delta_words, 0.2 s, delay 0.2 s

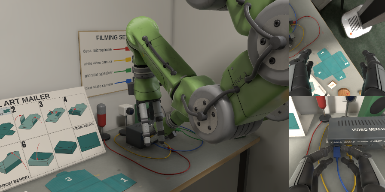R 26 447 1065, -51 66 55, 73 0 69, 20, tips 19 -18 147, 18 18 147, -18 18 147, -18 -19 147. L 14 267 711, 8 99 10, 13 9 -99, 126, tips 18 74 147, 18 -74 147, -18 -74 147, -18 74 147. Base. Camera 507, 0 24 97, 100 0 0

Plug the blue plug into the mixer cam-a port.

R away 1 tipnear 1 tipright 1 close 16t500509500i500492500m500490500r500510500 L right 0
